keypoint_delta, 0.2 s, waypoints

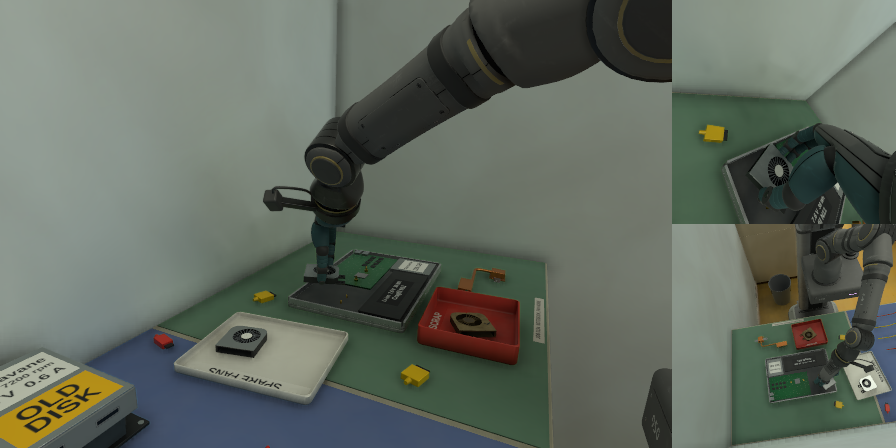R -15 227 592, -5 100 2, 2 -2 100, 44, tips 13 10 104, 18 67 105, 3 67 105. Base. Camera 284, 1 26 97, 100 -2 0

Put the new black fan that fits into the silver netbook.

R502506511493498512523501479t501518497i500488498m500492498 B500500499
